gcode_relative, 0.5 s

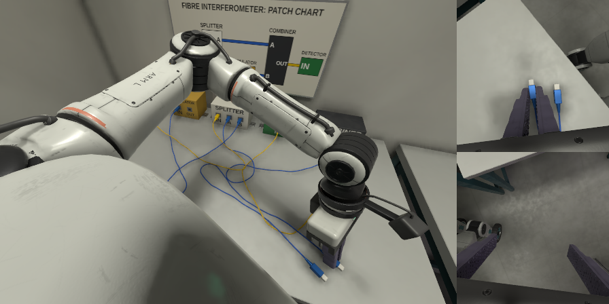R 283 -542 233, 0 0 -100, 0 -100 0, 128. L 369 -14 16, -2 -31 -95, -100 5 0, 12. Base. Head 45 45. Camera 127 58 454, 50 50 -71, 71 -71 0

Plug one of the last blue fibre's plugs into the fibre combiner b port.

T2 G91 G1 X3.5 Y2.2 Z22.2 A0.0 B0.0 C1.4 S0.4
